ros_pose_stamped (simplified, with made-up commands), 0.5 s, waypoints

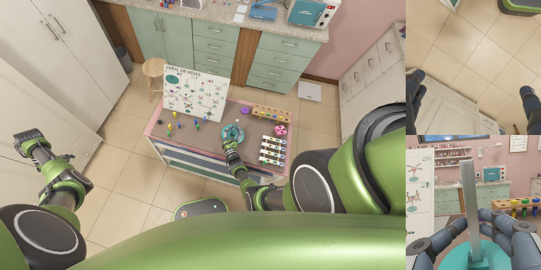R 525 -307 121, 84 -54 0, -54 -84 1, 13, tips 0 -16 145, 12 14 147, -12 14 147. L 442 594 188, 0 0 -100, -100 0 0, 126, tips 0 75 145, 12 -74 147, -12 -74 147. Base. Camera 94 -12 1021, 43 -10 -90, -22 -98 0
right_pose: {position: {x: 0.5248, y: -0.3071, z: 0.1210}, orientation: {x: 0.681, y: -0.193, z: 0.677, w: 0.202}}
right_gripper: {position: 0.0131}
right_thumb: {thumb_x: 0.0000, thumb_y: -0.0159, thumb_z: 0.1452}
right_index: {index_x: 0.0115, index_y: 0.0143, index_z: 0.1469}
right_middle: {middle_x: -0.0115, middle_y: 0.0143, middle_z: 0.1469}
left_pose: {position: {x: 0.4422, y: 0.5939, z: 0.1881}, orientation: {x: 0.707, y: -0.707, z: 0.000, w: 0.001}}
left_gripper: {position: 0.1261}
left_thumb: {thumb_x: 0.0000, thumb_y: 0.0752, thumb_z: 0.1454}
left_index: {index_x: 0.0115, index_y: -0.0741, index_z: 0.1465}
left_middle: {middle_x: -0.0115, middle_y: -0.0741, middle_z: 0.1465}
base: {forward: 0.0000, left: 0.0000, turn_left: 0.000}

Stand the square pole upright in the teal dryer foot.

right_pose: {position: {x: 0.5102, y: -0.2509, z: 0.1184}, orientation: {x: 0.707, y: -0.166, z: 0.673, w: 0.140}}
right_gripper: {position: 0.0493}
right_thumb: {thumb_x: 0.0000, thumb_y: -0.0385, thumb_z: 0.1447}
right_index: {index_x: 0.0115, index_y: 0.0365, index_z: 0.1464}
right_middle: {middle_x: -0.0115, middle_y: 0.0378, middle_z: 0.1455}
left_pose: {position: {x: 0.4423, y: 0.5937, z: 0.1882}, orientation: {x: 0.707, y: -0.707, z: 0.000, w: 0.001}}
base: {forward: 0.0000, left: -0.0004, turn_left: 0.001}
